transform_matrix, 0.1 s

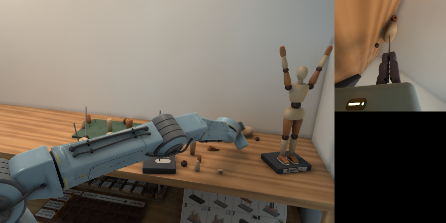R 816 -474 72, 90 -26 -35, 44 57 70, 3. Camera -297 -430 541, 91 22 -34, 24 -97 2
matrix: -0.015 0.438 0.899 0.816 0.780 0.567 -0.263 -0.474 -0.625 0.697 -0.350 0.072; gripper: 0.003

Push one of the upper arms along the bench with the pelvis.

matrix: -0.006 0.427 0.904 0.819 0.779 0.569 -0.263 -0.472 -0.627 0.703 -0.336 0.072; gripper: 0.000
